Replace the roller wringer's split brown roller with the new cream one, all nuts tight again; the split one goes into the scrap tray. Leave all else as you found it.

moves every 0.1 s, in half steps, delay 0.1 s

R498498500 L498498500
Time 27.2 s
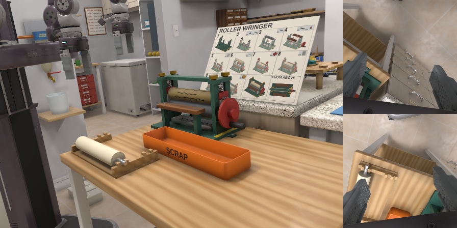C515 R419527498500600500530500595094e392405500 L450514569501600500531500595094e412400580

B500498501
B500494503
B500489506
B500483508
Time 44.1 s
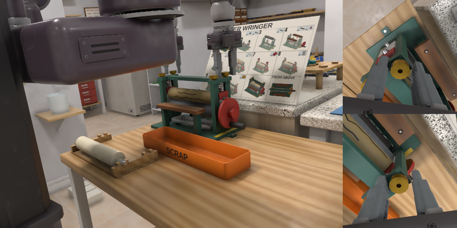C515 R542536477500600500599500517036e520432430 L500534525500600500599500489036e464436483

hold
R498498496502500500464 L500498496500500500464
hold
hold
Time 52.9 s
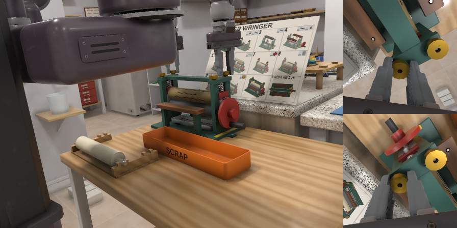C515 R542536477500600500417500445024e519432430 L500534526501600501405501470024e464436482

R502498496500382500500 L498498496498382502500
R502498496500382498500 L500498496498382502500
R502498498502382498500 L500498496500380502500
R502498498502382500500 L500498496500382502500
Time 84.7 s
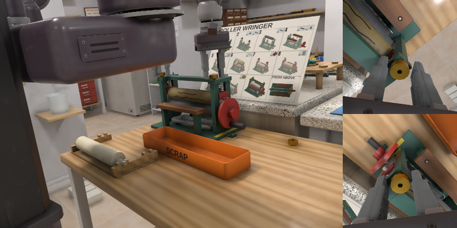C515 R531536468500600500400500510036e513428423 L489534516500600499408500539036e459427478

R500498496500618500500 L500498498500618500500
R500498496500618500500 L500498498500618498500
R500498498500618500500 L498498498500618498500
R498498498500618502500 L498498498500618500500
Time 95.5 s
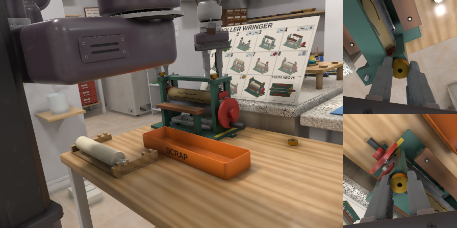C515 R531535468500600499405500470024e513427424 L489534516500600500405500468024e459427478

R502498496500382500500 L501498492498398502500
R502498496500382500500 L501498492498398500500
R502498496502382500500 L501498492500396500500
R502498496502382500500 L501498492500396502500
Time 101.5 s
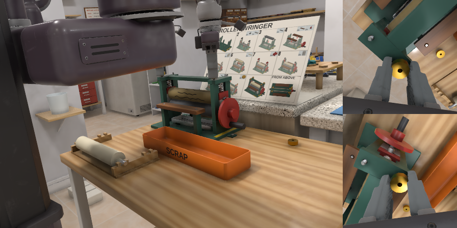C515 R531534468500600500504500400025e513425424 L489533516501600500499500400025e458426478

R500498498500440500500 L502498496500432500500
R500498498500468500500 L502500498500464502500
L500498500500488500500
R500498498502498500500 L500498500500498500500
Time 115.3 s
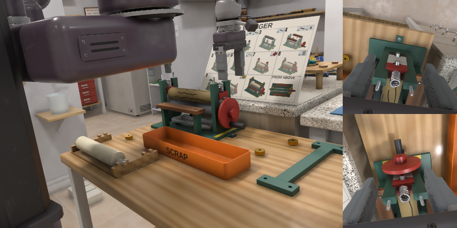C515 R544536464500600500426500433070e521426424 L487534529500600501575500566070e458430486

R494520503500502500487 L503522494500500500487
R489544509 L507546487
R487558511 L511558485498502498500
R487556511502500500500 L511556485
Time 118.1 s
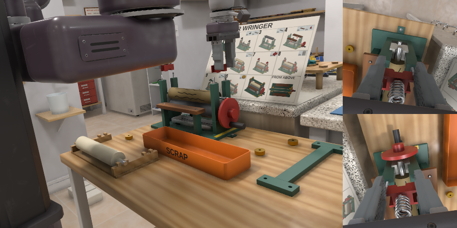C515 R540529468500600500425500434043e518423424 L491528525500600500575500566043e459425483

hold
hold
R503484492 L493482493500498500500
R511474485 L482468484500496500500
R527490465 L459476468500492500500
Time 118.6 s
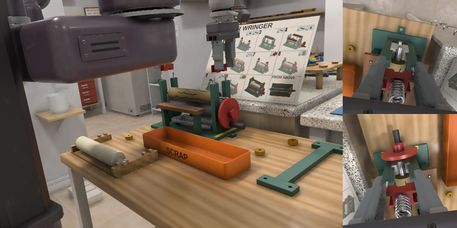C515 R541527468500600500425500434043e518421422 L490526524500600500575500566043e458422481

R541518448500498500500 L435502452500488500500
R552548437500496500500 L424534443500486502500
R556568434500496500500 L422560441500484502500
R556584436500496500500 L429580449500484502500
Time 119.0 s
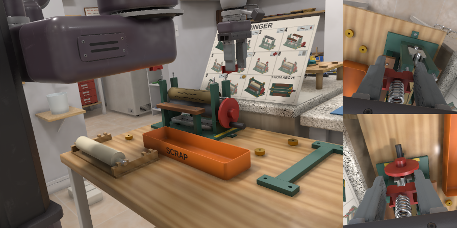C515 R551536455499600500427499432043e526424419 L474531513500600500567500574043e453417480

R551592443 L437592456500484500500
R543598448502496498500 L448604461500484500500
R536602454 L459608468500484500500
R529608463500496498500 L470612477500484500500
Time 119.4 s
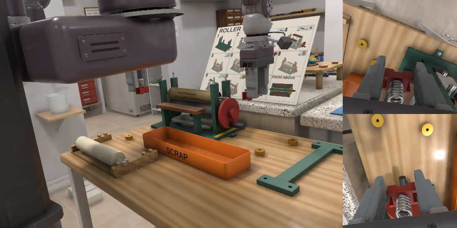C515 R561556444498600500428499430043e537439418 L463553505500600500558500581043e454429489

R522606474500496498500 L478612484502484500500
R513590485 L487598491502486500500
R505570493502498498500 L493576495502490500500
R500548496 L498552496
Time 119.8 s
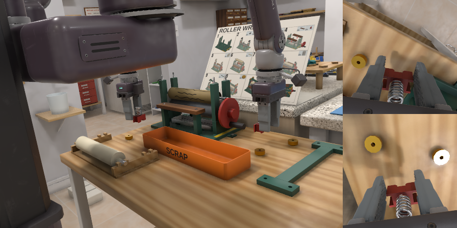C515 R564574441498600500430499429043e542455419 L461573503500600500550501587043e456448495

R498532498 L500534496
R498516498 L500516498
hold
hold
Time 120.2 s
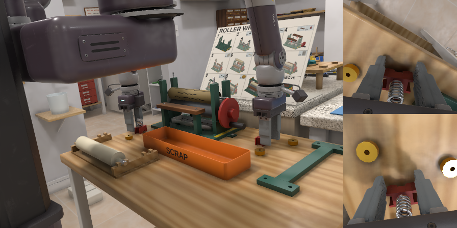C515 R564581440499600500430500428043e543460420 L460579503500600500549500587043e456453496

hold
hold
L500498500
hold
L500498500
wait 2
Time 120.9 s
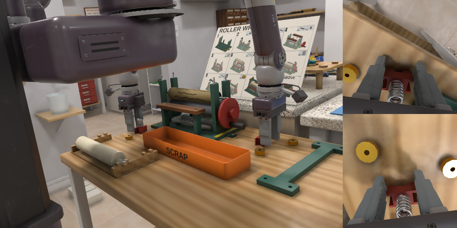C515 R564581440499600500430500428043e543460420 L461579503500600500549500587043e457453496

hold
R498500500500500500514 L500498500500500500514
hold
hold
R500498498 L498498498
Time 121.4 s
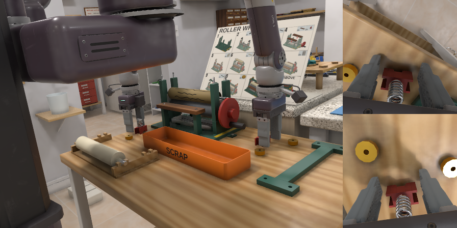C515 R564581441499600500430499428057e543460420 L461579504500600500549500587057e457453496

R500484498 L498494498
R500460498 L498484498
R496432500 L500474498
R491406507500502500500 L498468496
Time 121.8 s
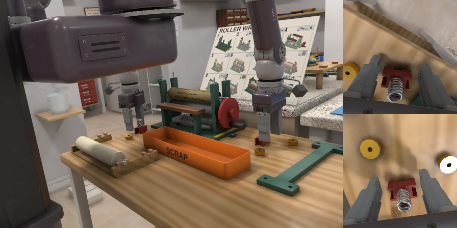C515 R564573441499600501430500429057e542453419 L461577503500600500549500587057e456450496

R480390518500502500505 L498460498500504500500
R467384533500502500500 L498454502500508500500
R454392547 L497448508500512500505
R443402560498502502500 L495442513500514500500
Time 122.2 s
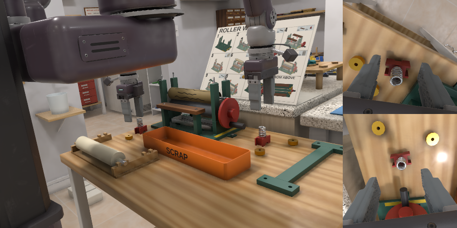C515 R558550448500600501429501430062e533433419 L460567504500600501554499584062e455441494

R434414571498504502500 L496440517498514500500
R427428579 L494442523498516500500
R422442586500502502500 L493442529500516500500
R418456588500502502500 L493444533500514500500
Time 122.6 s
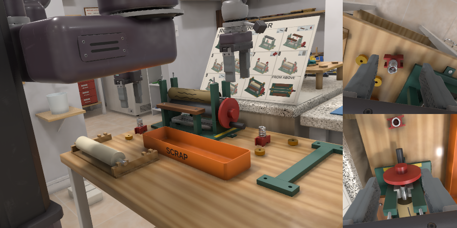C515 R544534464500600500427501431062e520425423 L459554509500600500563499577062e450431492

R416468592500502502500 L493448535500514500500
R415482595500502502500 L492450537500516500500
R414500593500504502500 L492456537500514502500
R416520590 L493464533500512502500
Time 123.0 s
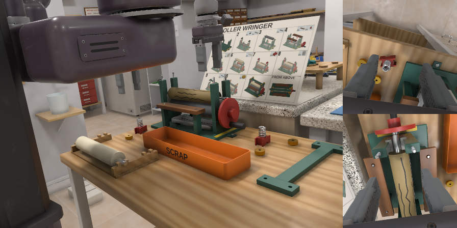C515 R526531484500600500426500433062e510430432 L457544517500600500571500570062e445424490

R431538573502502502500 L495470527500510500500
R456550546 L496478520500506500500
R478544522 L497486510500504500500
R493522507
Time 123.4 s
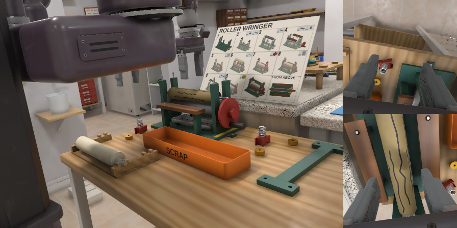C515 R516540496500600499425500434062e505442440 L456540522500600500575500566062e443422490

hold
hold
hold
hold
hold
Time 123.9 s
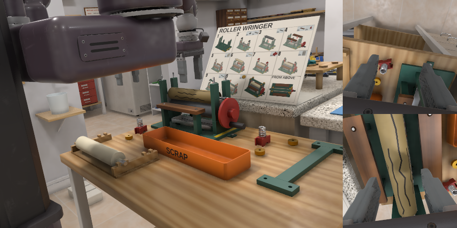C515 R516540496500600500425500434062e505442440 L456540522500600500575500566062e443422490

R502500498
hold
hold
hold
R500518496500502500500
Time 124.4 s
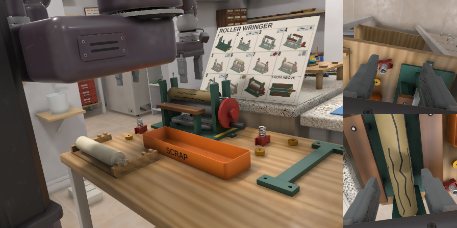C515 R516541497500600500425500434062e505443440 L456540522500600500575500566062e443422490

R500538496
R502548496
R502546496
R500544496
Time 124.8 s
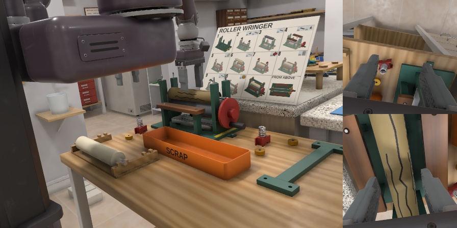C515 R516550496499600500425499434062e505449442 L456540522500600500575500566062e443422490

R500538496
R500522496
R500506498500500498460
R500498498500500498460
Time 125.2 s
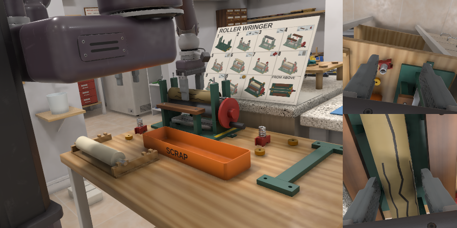C515 R516555496500600500425500434043e505454443 L456540522500600500575500566062e443422490

R500498498500500500460
R500498496500500500490
R500494496502500500490
R500478496502500500490
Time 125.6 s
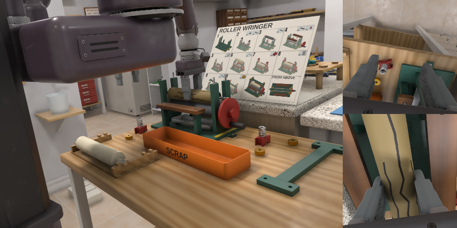C515 R516555496500600500425500434043e505454443 L456540523500600500575500566062e443422490

R500458498
R502436498
R500422496
R500416498
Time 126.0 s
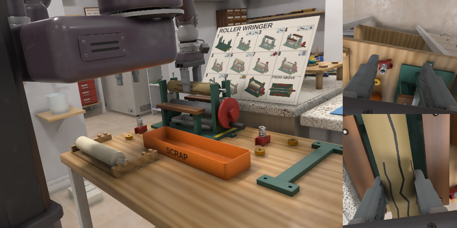C515 R516542496500600501425501434043e505445441 L456540522500600500575500566062e443422490

R500422498
R500434498
R500446498
R500466498
